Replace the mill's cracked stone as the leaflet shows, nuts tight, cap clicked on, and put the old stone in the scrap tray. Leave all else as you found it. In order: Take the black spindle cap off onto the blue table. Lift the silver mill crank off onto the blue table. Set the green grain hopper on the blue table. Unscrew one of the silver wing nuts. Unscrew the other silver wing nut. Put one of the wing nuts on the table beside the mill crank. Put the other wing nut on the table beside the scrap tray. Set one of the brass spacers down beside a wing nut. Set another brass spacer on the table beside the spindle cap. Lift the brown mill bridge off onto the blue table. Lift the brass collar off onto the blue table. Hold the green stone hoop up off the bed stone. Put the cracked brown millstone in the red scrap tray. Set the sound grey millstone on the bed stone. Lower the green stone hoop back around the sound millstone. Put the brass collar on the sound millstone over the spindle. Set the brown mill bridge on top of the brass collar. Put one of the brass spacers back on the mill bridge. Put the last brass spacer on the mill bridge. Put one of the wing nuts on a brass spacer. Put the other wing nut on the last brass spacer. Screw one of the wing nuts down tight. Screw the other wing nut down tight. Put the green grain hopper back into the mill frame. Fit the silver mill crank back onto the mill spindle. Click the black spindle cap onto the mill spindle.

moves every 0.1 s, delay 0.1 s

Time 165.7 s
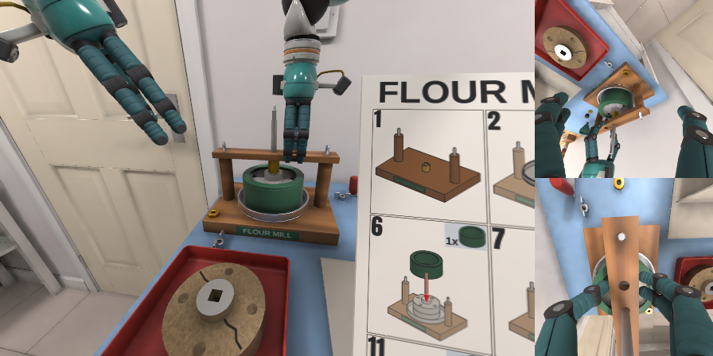C524 R514524336498600499486498401040t500471645i512528646m488529647e574441297 L463509313534591524441501581126t500582641i512419642m488419642e391447245 E486524

R500494500t500494501
R500490500m500504500
R500489500i500502500
R500492500t500499500
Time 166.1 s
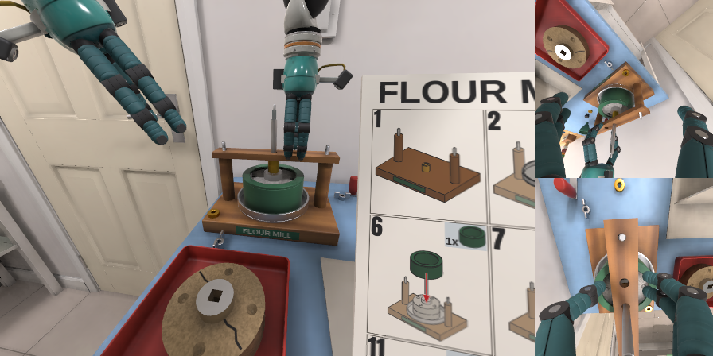C524 R515520336498600499486499401051t500466645i512534646m488534647e575440297 L463509313534591524441501581126t500582641i512419642m488419642e391447245 E486524

R499496500t500499500
hold
hold
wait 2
Lt500498502i500502502m500502502
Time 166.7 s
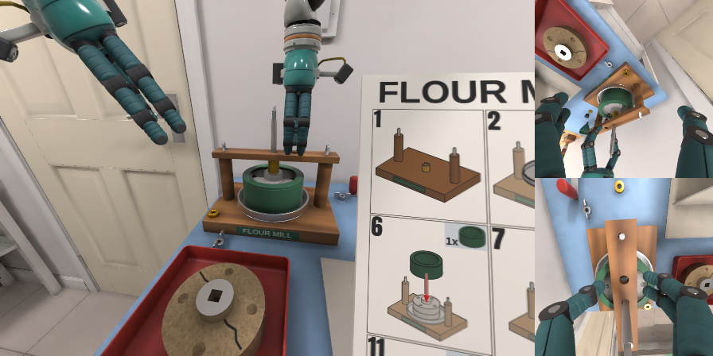C524 R514519336498600499486498401051t500465645i512534646m488534647e575439297 L463509313534591524441501581126t500582641i512419642m488419642e391447245 E486524

Lt500495503i500505503m500504503
Lt500494504i500507504m500506504
Lt500494503m500506503
Lm500504502
Lt500498501
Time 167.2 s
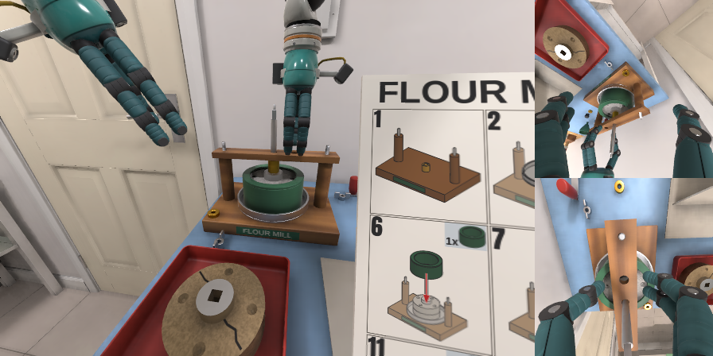C524 R514519336498600499486498401051t500465645i512534646m488534647e575439297 L463509313534591524441501581126t500576645i512425646m488425646e391447245 E486524

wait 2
Rt500498501i500502501m500502501
Rt500488503i500512503m500512503
Rt500475504i500525503m500525503
Rt500466500i500530500m500530500
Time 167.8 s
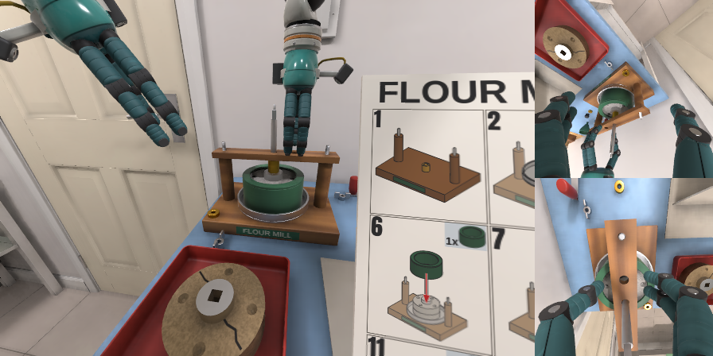C524 R514519336498600499486498401065t500459648i512540649m488540649e575439297 L463509313534591524441501581126t500575646i512426646m488426646e391447245 E486524

Ri500528497m500528497
Rt500484497i500518497m500518497
Rt500492497i500510498
hold
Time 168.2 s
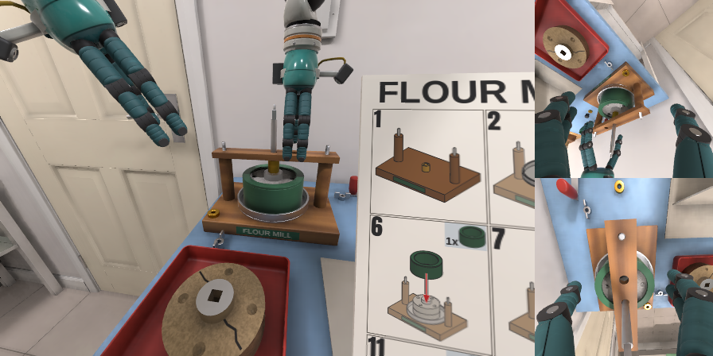C524 R514519336498600499486498401126t500428647i512572647m488572647e575439297 L463509313534591524441501581126t500575646i512426646m488426646e391447245 E486524

Rt500498499
R501496500t500507500i500491500m500492500 L501503501500500501500t500492500i500509500m500509500
R503490499t500513500i500488500m500488500e502492497 L503509503498500503500t500488500i500512500m500513500
R509486498i500489500 L505515504497500504500i500512500m500512500
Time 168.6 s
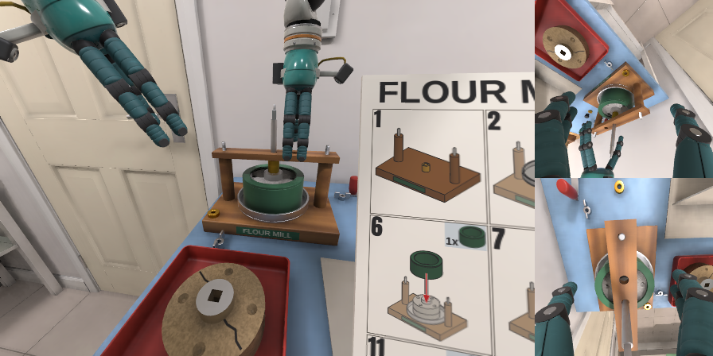C524 R515518336498600499486498401122t500429646i512569647m488569647e575438296 L463510313533591524441500581122t500570646i512431647m488431647e393447247 E486524

R517487498t500509499i500490499m500490499 L506521505496500505500t500492499i500511500m500511500
R523490497t500506500i500489500m500490500 L507524507496500506500t500494500i500511500m500512500
R526495497t500505500i500489500m500489500 L508525507495500507500t500494500i500511500m500512500
R527500497500500499500t500506500i500488500m500489500 L508525507495500507500t500494500i500511500m500512500
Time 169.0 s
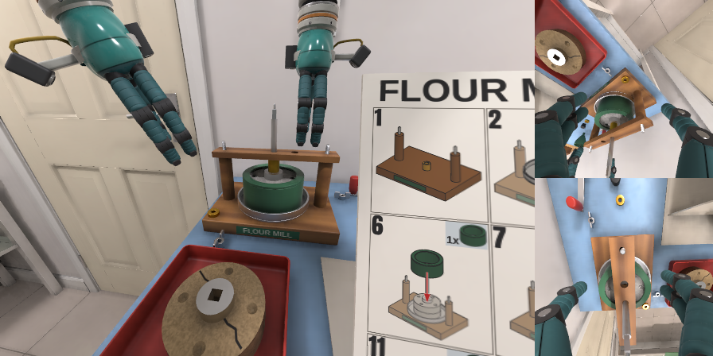C524 R522513335498600499486499401097t500441646i512555647m488556647e583435293 L466519316526595518441500581096t500559646i512445647m488446647e399450254 E486524

R527503496t500507499i500489497m500489498 L507525507496500507500t500493500i500512497m500512495
R526506496t500507500i500489493m500489494 L507525506496500507500t500492499i500512492m500512490
R526507496t500508500i500488487m500488488 L508524506495500506500t500491500i500512487m500513485
R526510497t500508498i500488487m500487486 L508525507495500506500t500491497i500511487m500511488
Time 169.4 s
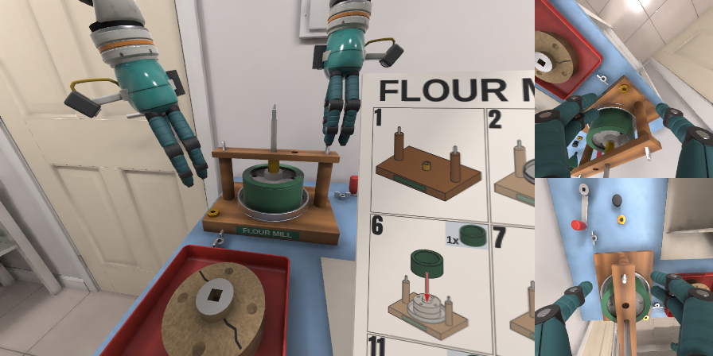C524 R534515333499600499486499401074t500449645i512540642m488541643e592435290 L468529318516598512441500581072t500551646i512461642m488462640e409454262 E486524

R525512497500501499500t500509494i500489490m500489489 L507525507496500507500t500491494i500511491m500509493
R524513497t500509491i500497496m500497495 L507525507496500507500t500491490i500503496m500503498
R522514497t500510488i500498499m500498499 L507524507495500506500t500489487i500502499m500503500
R521517497t500511489i500497500m500497500e512504495 L507522506496500506500t500489490i500502500m500502500
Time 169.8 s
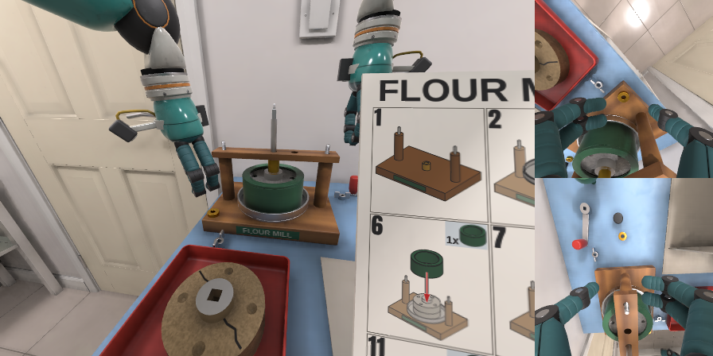C524 R544520332500600500485500401051t500461639i512529631m488530631e600437287 L471540321507600504441500581050t500539638i512471631m488472631e419460268 E486524

R520519497t500509493 L505517504497500505500t500491494
R518520498t500504501i500497499m500497499 L503512503498500503500t500501503i500503499m500502499
R517522498500500499500t500504502i500492497m500492497 L502508502499500502500t500506504i500501500m500500499
R514523498t500499499i500500499m500499500 L502504501t500500499m500499500
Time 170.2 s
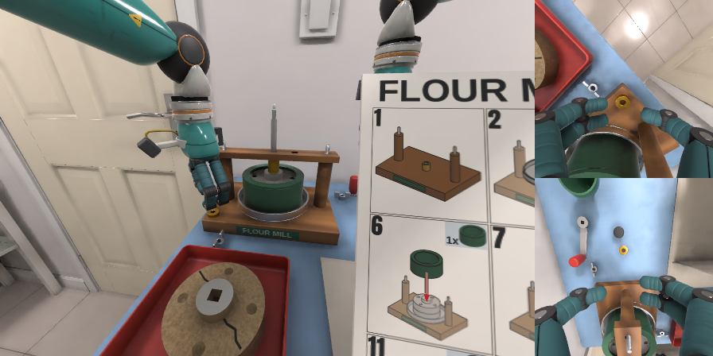C524 R553528331500600499485500401039t500470631i512526630m488527631e604440286 L473547323501600500441501581041t500531632i512473631m488474630e426464270 E486524

R512524498t500500498i500502501 L501501501m500499500
R511526498t500501498
R508526499i500502501m500502500 Lt500498498
R506526500m500501500 Lt500497499
